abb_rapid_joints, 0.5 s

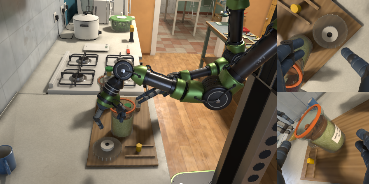R joints -4 -22 99 112 -51 18, 489 -77 157, 88 33 -34, 7 -80 -60, 119, tips 0 -68 146, 12 67 146, -12 67 146. L joints -14 25 81 -20 -78 -141, 649 110 176, -7 -7 -99, 90 43 -10, 67, tips 0 42 146, 12 -42 146, -12 -41 147. Torso joints 798. Base. Camera 669 843 774, -14 -84 -53, -99 13 6
T_ROB_R: MoveAbsJ [-3.6,-22.4,98.5,111.8,-51.1,18.4], vmax, fine, tool0;
T_ROB_R: g_MoveTo 118.6;
T_ROB_R: Set_thumb [0.0,-68.4,145.6];
T_ROB_R: Set_index [11.5,67.1,146.4];
T_ROB_R: Set_middle [-11.5,67.5,146.3];
T_ROB_L: MoveAbsJ [-13.6,25.4,80.7,-20.1,-77.7,-141.1], vmax, fine, tool0;
T_ROB_L: g_MoveTo 66.8;
T_ROB_L: Set_thumb [0.0,42.4,145.6];
T_ROB_L: Set_index [11.5,-41.6,146.5];
T_ROB_L: Set_middle [-11.5,-41.4,146.7];
Set_torso [798.0];
Set_base [0.0,0.0,0.0];

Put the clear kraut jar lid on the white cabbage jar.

T_ROB_R: MoveAbsJ [-17.6,-13.7,84.9,105.3,-35.8,-17.2], vmax, fine, tool0;
T_ROB_R: g_MoveTo 119.9;
T_ROB_R: Set_thumb [0.0,-68.7,145.3];
T_ROB_R: Set_index [11.5,68.0,146.1];
T_ROB_R: Set_middle [-11.5,67.9,145.9];
T_ROB_L: MoveAbsJ [-17.1,30.6,57.3,-38.7,-75.6,-104.3], vmax, fine, tool0;
T_ROB_L: g_MoveTo 67.7;
T_ROB_L: Set_thumb [0.0,42.8,145.6];
T_ROB_L: Set_index [11.5,-42.2,146.5];
T_ROB_L: Set_middle [-11.5,-42.4,146.5];
Set_base [-0.1,0.0,0.0];
